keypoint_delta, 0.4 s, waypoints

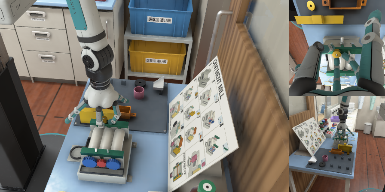R -114 656 623, 0 100 0, 51 0 -86, 31, tips 0 -24 147, 105 -34 136, 14 19 146, -14 19 146, -112 -36 130. Base. Camera 776, 2 66 75, 100 -4 0

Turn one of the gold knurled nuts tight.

R500501500489499498509500502t500500500i504498496m499501500r500500500l499500499
